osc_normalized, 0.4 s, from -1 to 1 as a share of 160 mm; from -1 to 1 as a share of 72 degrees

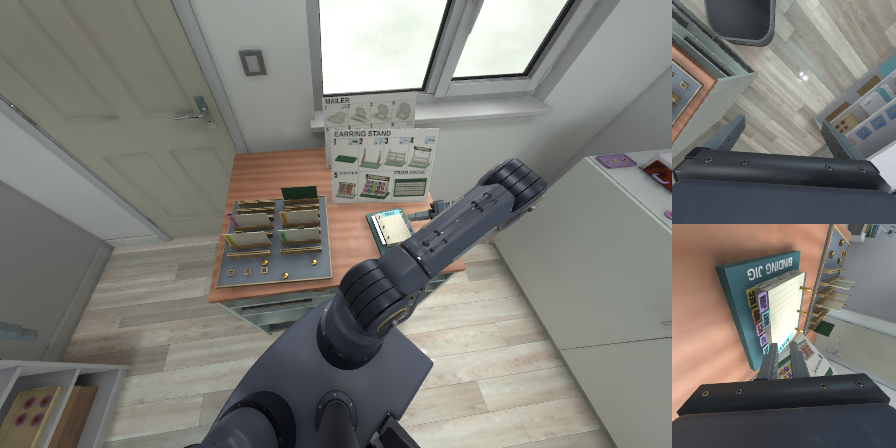R 155 -602 76, 73 47 -49, 21 53 82, 16. L 471 357 301, 0 0 -100, 0 100 0, 110. Base. Head -46 56. Camera 21 -53 755, 39 -40 -83, -72 -69 0

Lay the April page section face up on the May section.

[0.340, 0.464, 0.127, -0.143, -0.019, 0.168, 0.72, 0.003, 0.002, -0.002, 0.000, 0.000, 0.000, -1.00, 0.000, 0.000, 0.000, 0.000, 0.000]
